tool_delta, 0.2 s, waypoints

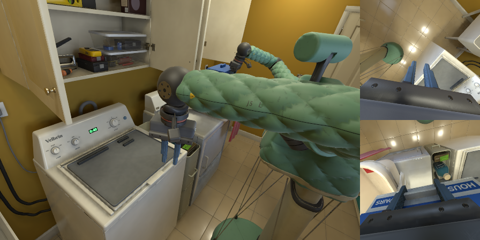R 397 326 1285, -18 98 10, -52 -1 -85, 70. L 6 338 391, 0 100 0, -98 0 20, 20. Base. Camera 785, 5 48 88, 99 -10 0

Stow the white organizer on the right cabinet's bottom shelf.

R465462493501498504490 L498499499500499500500 B500499500
